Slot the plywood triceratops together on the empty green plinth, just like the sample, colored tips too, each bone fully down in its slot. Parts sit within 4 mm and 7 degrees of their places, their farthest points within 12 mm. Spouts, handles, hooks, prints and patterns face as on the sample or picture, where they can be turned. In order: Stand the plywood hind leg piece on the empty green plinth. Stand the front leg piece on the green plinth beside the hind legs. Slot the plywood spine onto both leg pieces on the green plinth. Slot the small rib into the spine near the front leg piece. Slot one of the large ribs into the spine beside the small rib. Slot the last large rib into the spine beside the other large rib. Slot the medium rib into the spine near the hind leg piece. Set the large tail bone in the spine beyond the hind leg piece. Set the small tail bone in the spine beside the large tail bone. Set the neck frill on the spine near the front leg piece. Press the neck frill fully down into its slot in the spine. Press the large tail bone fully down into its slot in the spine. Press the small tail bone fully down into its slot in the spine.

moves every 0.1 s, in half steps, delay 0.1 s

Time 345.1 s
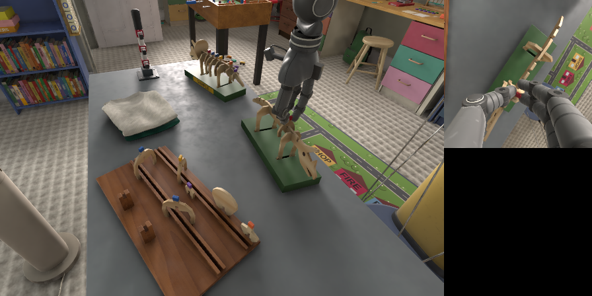C542 R546590383504599510565490576001t500486676i515508677m485512678e550451470

R500518502
R500520502
R500518502
R500514502
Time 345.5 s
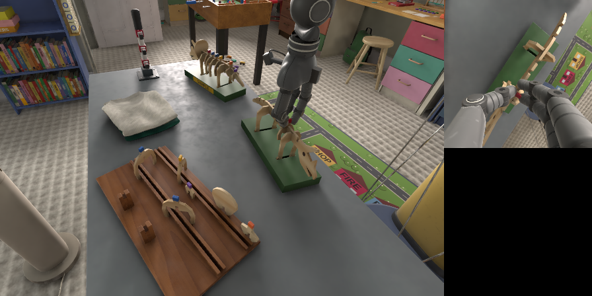C542 R546592383505600509565490576001t500486676i515508677m485512678e550453470

hold
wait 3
R500508500
R500502500t500502499m500496498
Rt500501500m500499500
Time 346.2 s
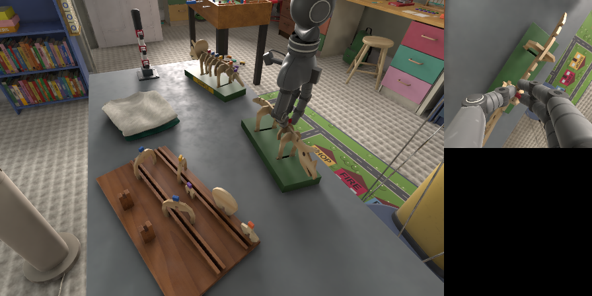C542 R546592383505599509565490576002t500485676i515508677m485512678e550453470

Rt500499500i500501500m500501500
Rt500498500i500502500m500502500
Rt500496500i500504500m500503500
Rt500496500i500504500m500504500
Ri500504500m500503500
Rt500501500i500503500
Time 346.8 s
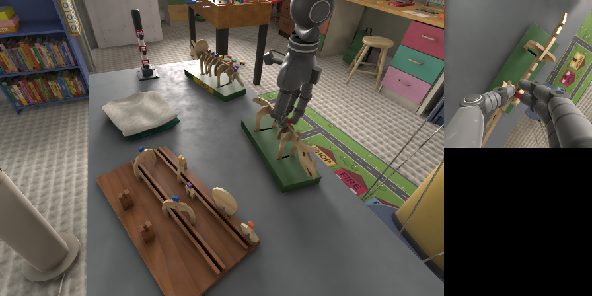C542 R546592383505599509565490576010t500481676i515511677m485516678e550453470

Rt500501500m500501500
Ri500504501m500501500
Rt500499500i500504501
Ri500504501m500501500
hold
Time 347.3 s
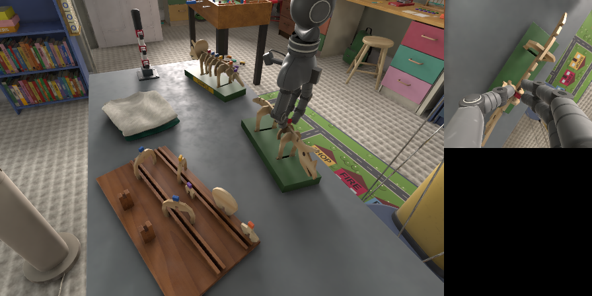C542 R546592383505600509565490576013t500481676i515516677m485517678e550453470

R500498502t500497500i500504500m500503500
R500480502
R494462499500498500500i500503500
R464452494500492500500e515460493
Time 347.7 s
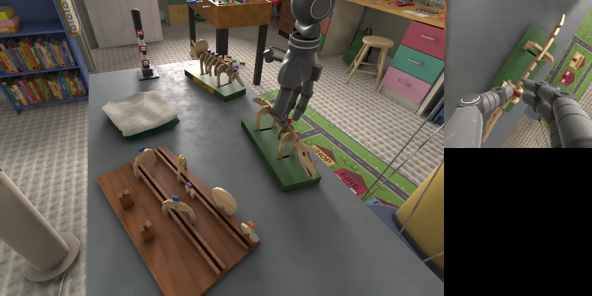C542 R545588383504600509564491576019t500478676i515520678m485520678e551450471

R431454487502484500500e510464479
R405470481502480502500e501478467
R395488479500478502500e494490456
R391502480500476502500
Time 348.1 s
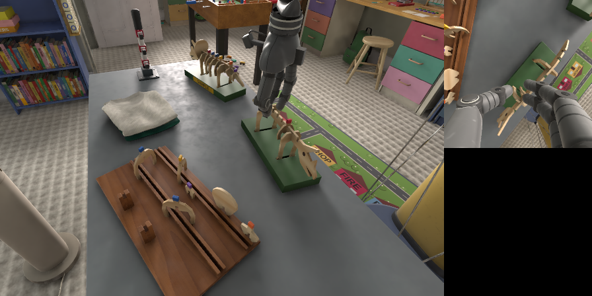C542 R528581380503599510554490584020t500478676i515520678m485520678e552445465

R388506478499474504500
R388510478499474504500
R388510478499476504500e483524453
R389512480501476504500e480536455
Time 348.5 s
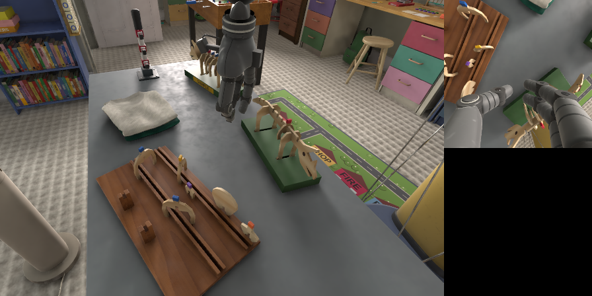C542 R505582374500600510538491592020t500478676i515520678m485520678e548448455

R389514480501476504500e481536451
R389514480499476504500e485526442
R388514478499474504500e483536444
R389516480499474506500e482548447
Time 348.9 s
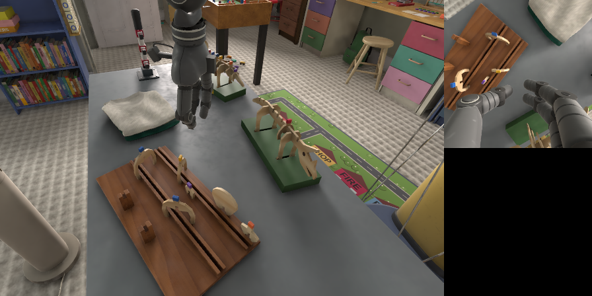C542 R482584370498600509521491597020t500478676i515520678m485520678e545456443

R393522481499476506500e482552440
R404522485499480504500e488542437
R419520486499482504500e489542445
R431524487499484504500e488554456
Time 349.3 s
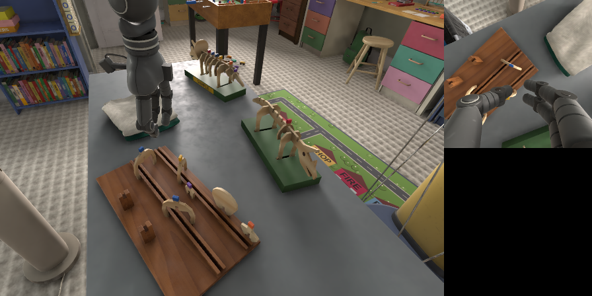C542 R461588366496600508506492600020t500478676i515520678m485520678e542466430

R440532489499486504500
R459538493501490504500
R477540497
R492528502500498502500
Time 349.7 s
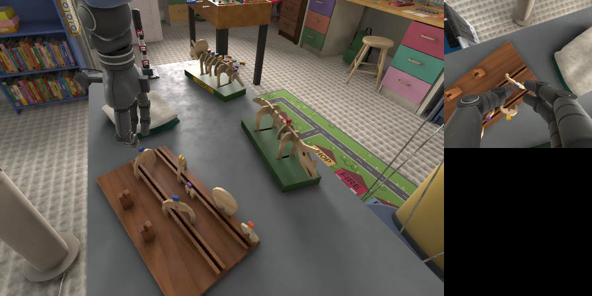C542 R452595363494600508499492600020t500478676i515520678m485520678e540475422

hold
hold
hold
hold
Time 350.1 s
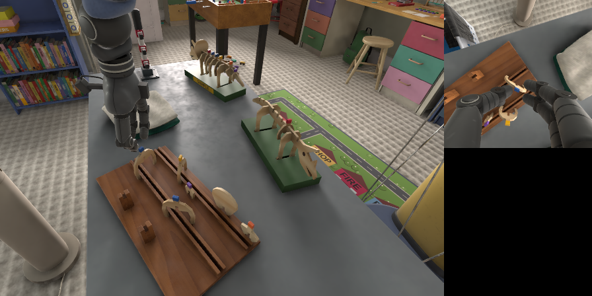C542 R452596364493599508498492600020t500478676i515520678m485520678e540476422

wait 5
R503498503
hold
hold
R500502502
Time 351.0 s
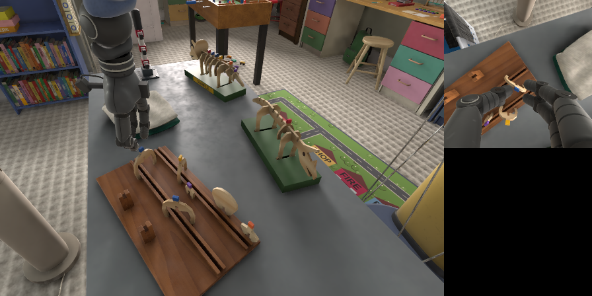C542 R452596364493599508499492600020t500478676i515520678m485520678e540476422

R500504502
R502510502498500500500
R504518501t500503500i500497500m500497500
R505526503498500500500t500502500i500499500m500498500
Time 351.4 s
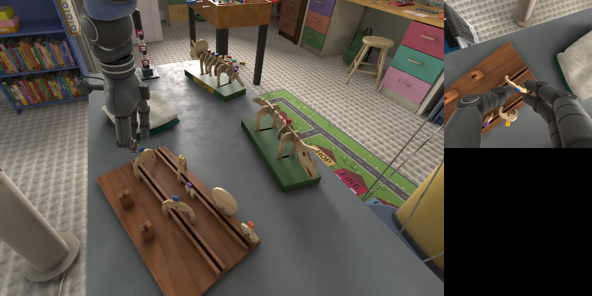C542 R452598364493600507499493600019t500479676i515520678m485520678e540477423

R502528502t500502500i500498500m500498500e495526507
R500526502t500501500m500499500e495528507
R502520502t500504499i500497499m500497499e495528507
R500510502t500501500i500500501m500499500e498510502
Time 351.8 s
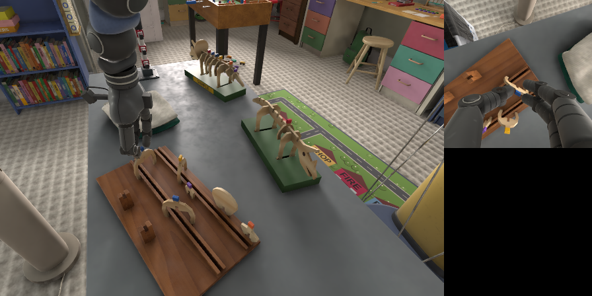C542 R452603364493600507499493600014t500481676i515518678m485518678e539482424

Rt500503499i500498499m500497499e500502500
R502500502t500499501i500500501m500501501
hold
Rt500498501
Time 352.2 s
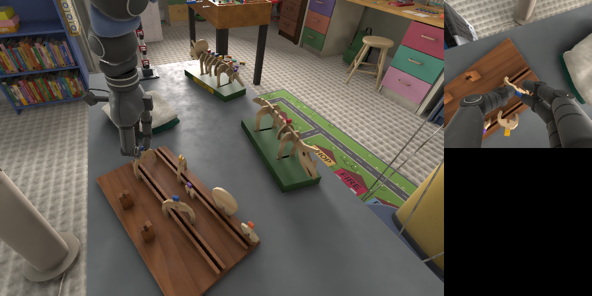C542 R452603364493600507499493600013t500482676i515517678m485517678e539483424

Rt500503500i500496500m500496500
Rt500505500i500494500m500494500
Rt500505500
Rt500499500i500494500m500494500
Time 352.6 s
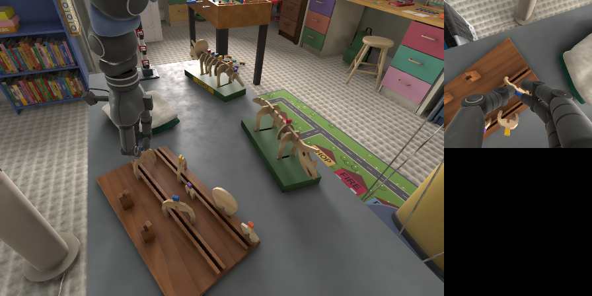C542 R452603364493600506499493600006t500484677i515513678m485514679e539482424

Ri500494500m500497500
Rt500503499i500499499m500498499
Rt500509497i500498498m500498498
hold
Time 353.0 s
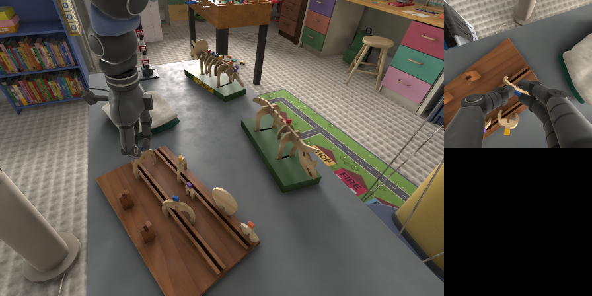C542 R452603364493600507499493600003t500485677i515509677m485512678e539482424

Rt500506498m500496498
hold
Rm500495499
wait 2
R503482503
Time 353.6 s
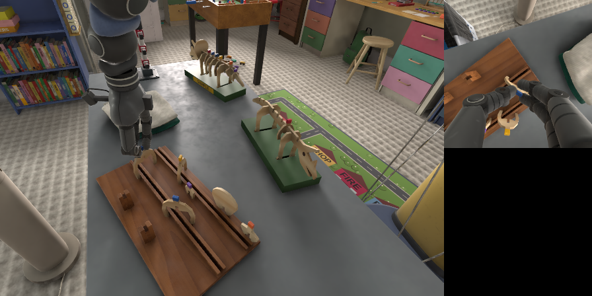C542 R452603364493600507499493600002t500486676i515508677m485513678e539483424

R511458504498502498500
R538438512498508500500
R568432519500514500500
R588436527500520498500
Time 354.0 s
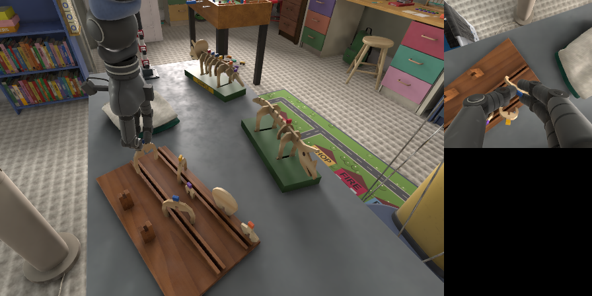C542 R457594365493600506502494600001t500486676i515508677m485513678e540473434

R599444529500522498500
R601452530502522498500e516452578
R603454528502522498500e523434563
R605456527501524496500e524438558
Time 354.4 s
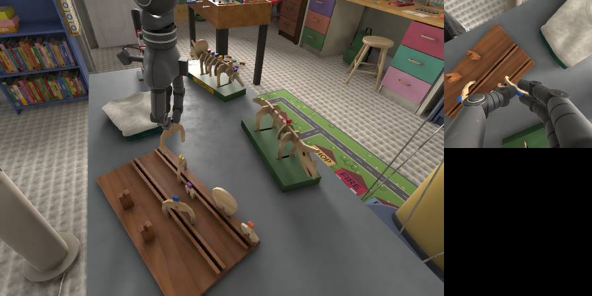C542 R477583371494600508517493598001t500487676i515508677m485513678e543462450

R605458529501524496500e524448560
R606462531499524496500e530438551
R605462529499524496500e532438548
R608462531501524496500e529456553
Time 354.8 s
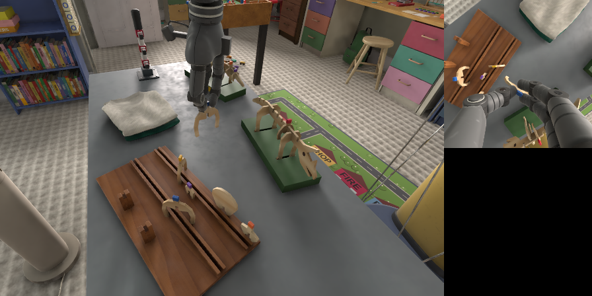C542 R499574377496600509533493594001t500487676i515508677m485513679e549450463

R608468531501524496500e524470552
R608476531501524496500m500494498e532452542
R607482529501524496500e531454538
R600494526501522496500e523476536
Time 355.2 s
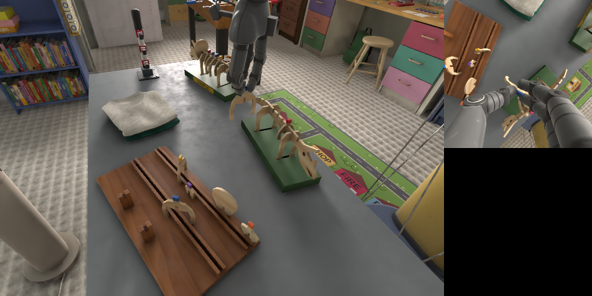C542 R521567383498600510549493587001t500487676i515508677m485513678e555441472

R588508525501520496500e512496536
R572524520499518496500
R559538515499514496500
R544552513502510498500
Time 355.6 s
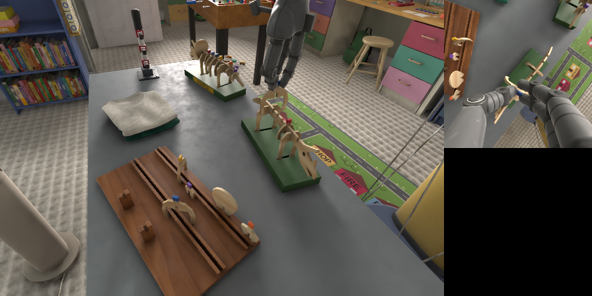C542 R538569387500600509560492580001t500486676i515508677m485513678e557443479

R531560509502508498500
R518562506e485530495
R507552505
R502532500
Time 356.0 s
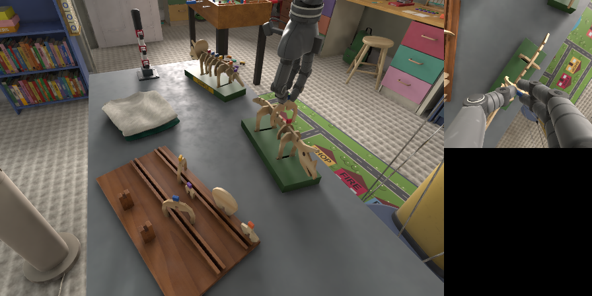C542 R544581389502599510563491577001t500486676i515508677m485513678e554449478

hold
hold
hold
hold
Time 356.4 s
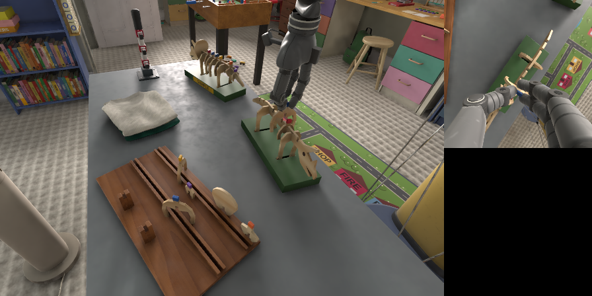C542 R544583389502599510563491577001t500486676i515508677m485513678e553450478

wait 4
R498502500
hold
hold
R500504500
hold
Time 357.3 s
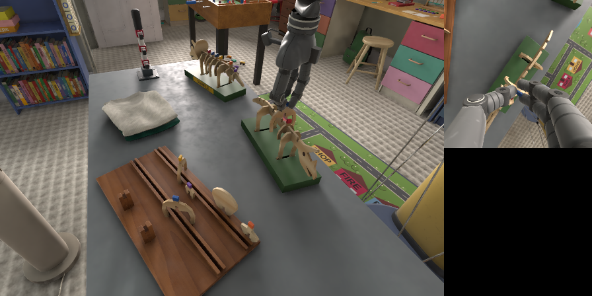C542 R544583389502599510563491577001t500486676i515508677m485513678e553451478

hold
R502504500502500502500
R502508498505500503500
R501512496505500503500
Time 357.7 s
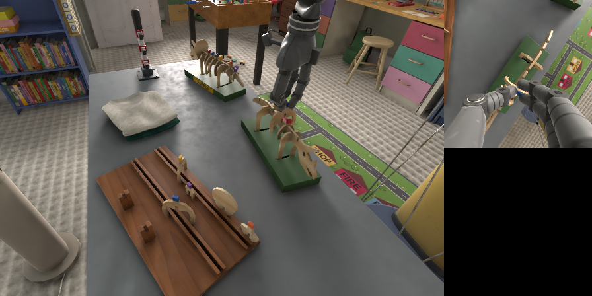C542 R544584389501599512563490577001t500486676i515508677m485513678e552450476

R499516496
R502518500502500500500
R502518502
R500516500
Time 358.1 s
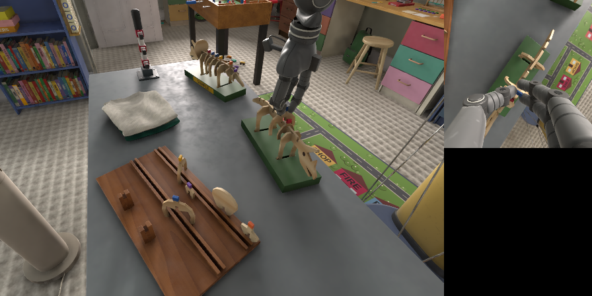C542 R544587388501599513563489577001t500487676i515508677m485513678e551452473

R500516500
R500512500
hold
hold
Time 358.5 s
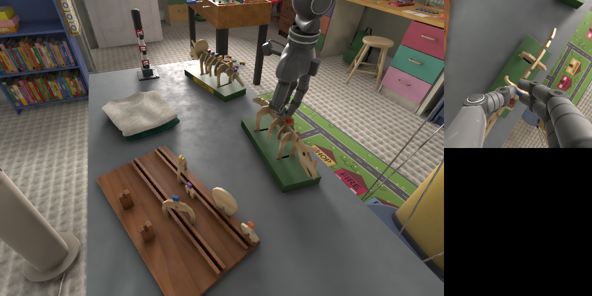C542 R544589388501599513563489577001t500487676i515508677m485513678e550453473

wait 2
R501504504498500500500
R501508504496500499500
R501512504
R503516503
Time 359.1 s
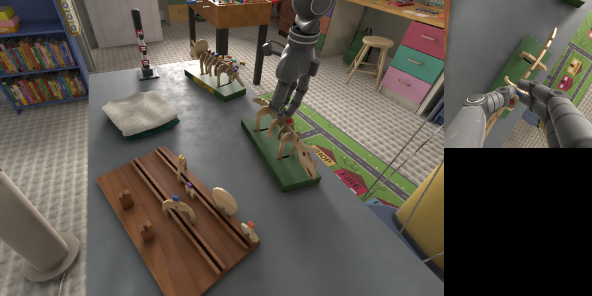C542 R544589388501599512563491577001t500486676i515508677m485513678e551454475

R502520502
R502520502
R500514502
hold
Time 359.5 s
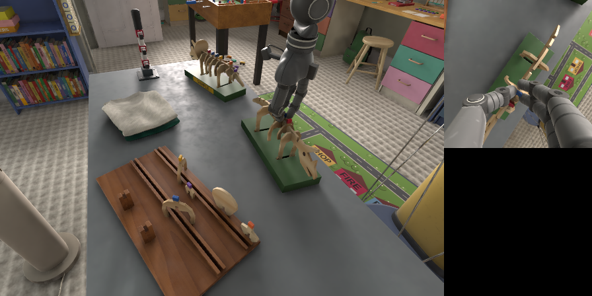C542 R544591388501599511563491577001t500486676i515508677m485513678e550456475

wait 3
R502508502
R502504502t500503499m500496499
Rt500501500m500499500
Rt500499500i500501500m500501500
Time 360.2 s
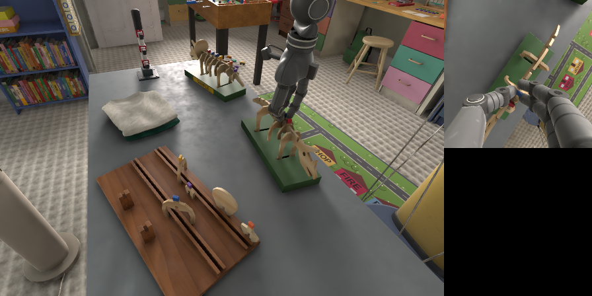C542 R544591388501599511563491577002t500486676i515508677m485513678e550456475

Rt500498500i500503500m500503500
Rt500497500i500504500m500504500
Rt500496500i500505500m500504500
Rt500496500m500503500
Ri500502500
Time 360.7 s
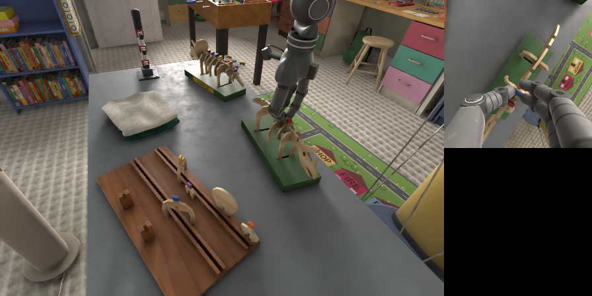C542 R544592389501599511563490577010t500482676i515512677m485517678e550456475

Rt500499500i500503501
Ri500503501
Ri500504501
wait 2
R500480500t500498501i500504501m500503500e508478500
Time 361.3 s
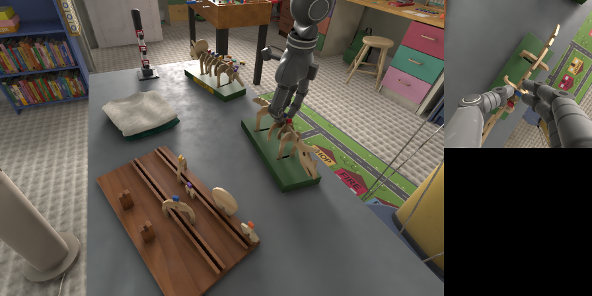C542 R544592389501599512563490577014t500481676i515517678m485518678e550456475

R495458495
R471448474500508500500t500498500i500503500
R446456451500516500500
R425474433500522500500
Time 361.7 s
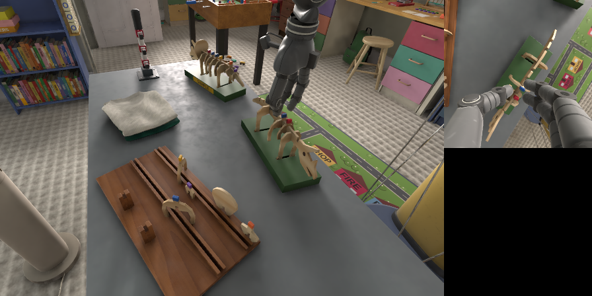C542 R539582383502599511568491573019t500479677i515520678m485521678e551450471

R417492425498524500500e481504426
R415504423498524502500e479510417
R415508423498524502500e480516414
R414512421498526502500e480522414
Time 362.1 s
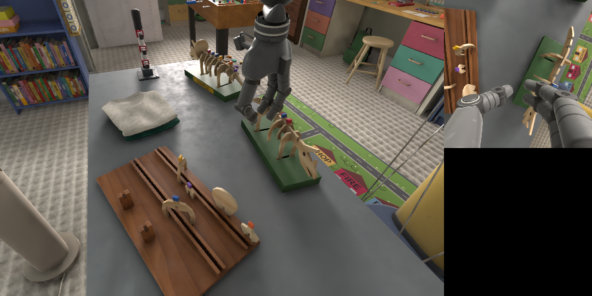C542 R521581367504599510579491560020t500478676i515521678m485521678e547452455

R417514423499526504500
R417514423499524504500
R415518423499524504500
R415518425499524504500
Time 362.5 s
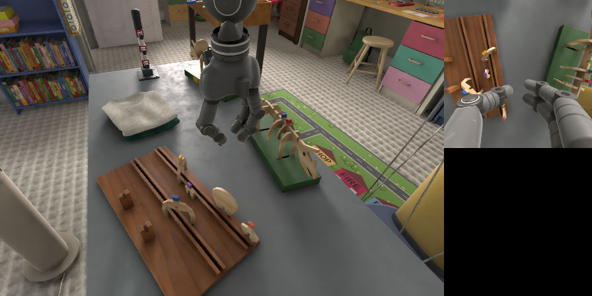C542 R504584350505599509589491545020t500478676i515521678m485521678e543459435

R418520427499524504500
R425522433499522504500
R433524441499520504500e502536411
R444528451499516504500
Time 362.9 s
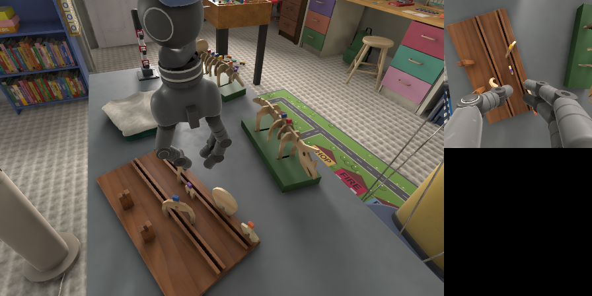C542 R488588335506599508595492530020t500478676i515521678m485521678e543468415

R452530460499514504500
R467540473498510502500
R483542488
R493530497
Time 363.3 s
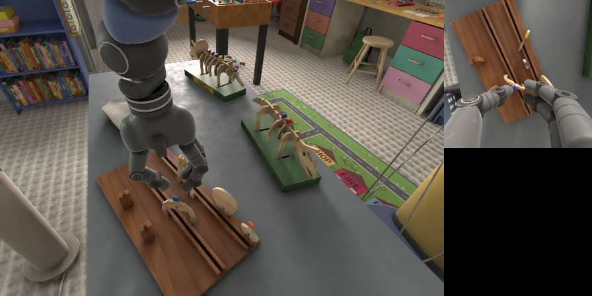C542 R481596329506600508597493523020t500478676i515521678m485521678e543476403

hold
hold
R502500502500500502500
hold
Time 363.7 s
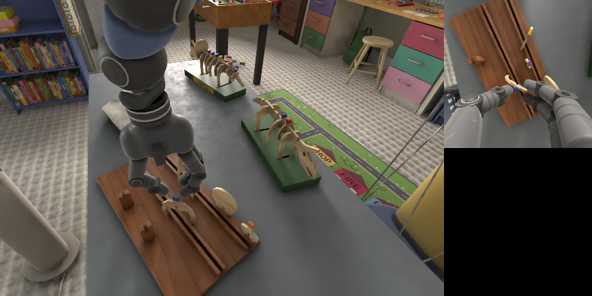C542 R481597328505600508597493523020t500478676i515521678m485521678e543477403

hold
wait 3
R503498503
hold
hold
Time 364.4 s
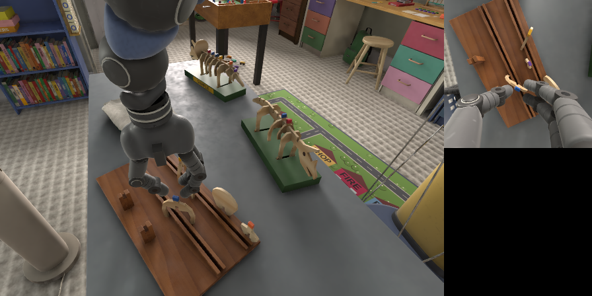C542 R481596328505600508597494523020t500478676i515521678m485521678e543477403

hold
R501510504500500498500
R499520504t500503500i500497500m500497500
R499526504500502498500t500502499i500499500m500497499
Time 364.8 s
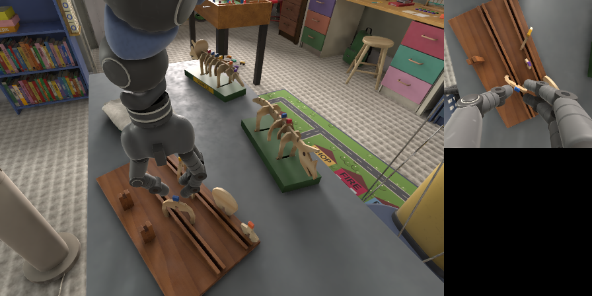C542 R481598329506600508597493523019t500479676i515520678m485520678e543478403

R500526502t500502500i500498500m500497500
R502522502t500502500m500498500
R502516502t500504499i500497499m500497499
R500510502t500501500i500499500m500499500
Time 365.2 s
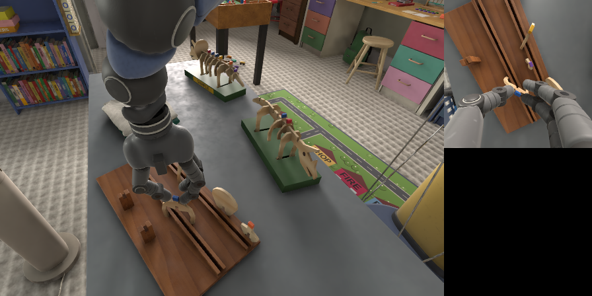C542 R481603329506600508597492522013t500482676i515518678m485517678e543481402

Rt500499500
Rt500498501m500501501
Rt500503500i500497500m500497500
R503500503t500504500i500496500m500495500
Rt500504500i500496500m500495500
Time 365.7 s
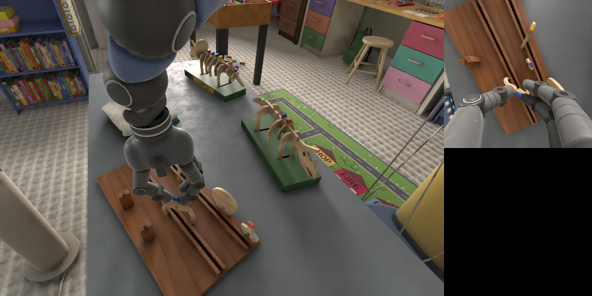C542 R480603329506600508597492522011t500483676i515516678m485516678e542482402

Rt500499500i500496500m500495500
Ri500496500m500494500
Rt500498500i500496500m500499499
Ri500496500
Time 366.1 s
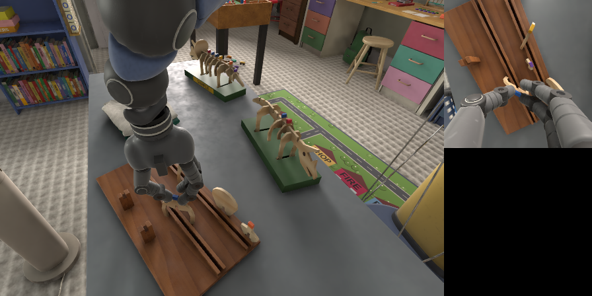C542 R481603329506600507597492522007t500482677i515512678m485511679e542482403

Ri500496500m500502500
Rt500502499i500500499m500497499
Rt500505498i500499499m500495499
hold
hold
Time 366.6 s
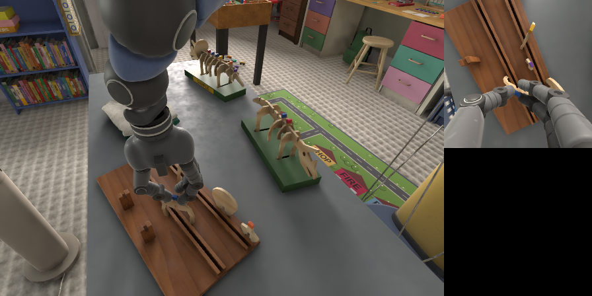C542 R481603329506600507597492522004t500483676i515508677m485511678e542482403

Rm500496499
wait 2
R500482502
R503460503500498500500
R514432517500496500500
